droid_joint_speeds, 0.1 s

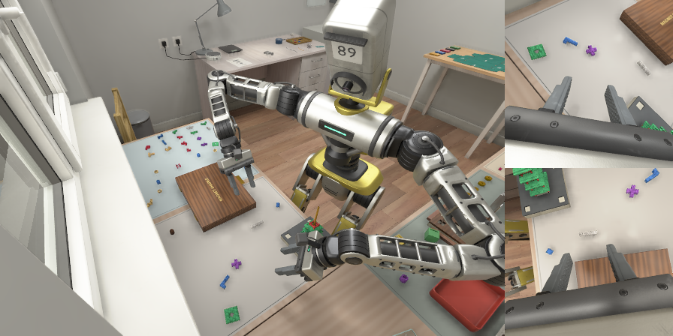R joints 103 74 -109 131 -78 53 -27, 347 -166 138, 11 52 -85, 98 -20 0, 54. L joints 70 56 -80 115 -96 44 -10, 454 90 112, 30 -64 -71, -91 -42 0, 53. Torso joints 342. Base. Camera 763 273 759, -54 -52 -66, -69 72 0

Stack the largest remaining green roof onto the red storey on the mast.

[0.00, 0.00, 0.00, 0.00, 0.00, 0.00, 0.00, 0.51, -0.06, -0.46, -0.01, -0.48, -0.83, -0.01, 1.02, 0.52, 0.000, 0.000, 0.000, 0.00]
